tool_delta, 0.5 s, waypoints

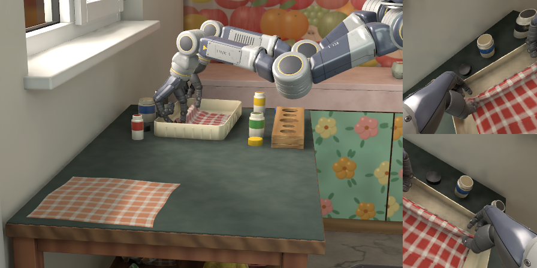R -29 458 2039, 22 96 -18, -94 26 21, 12, tips 15 28 124, 15 65 126, 6 44 75, -10 40 65, -21 39 59. L -70 457 1847, 28 96 7, 94 -26 -20, 12, tips 15 -28 125, 15 -65 125, 7 -44 74, -10 -40 66, -22 -39 59. Base. Camera 1278, 0 26 97, 100 0 0

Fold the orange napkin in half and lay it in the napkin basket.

R507470423479499497501t500500500i500500499m500500500r500500501l500500500 L507531425519501502501t500500500i500500500m500500500r500499500l500500500
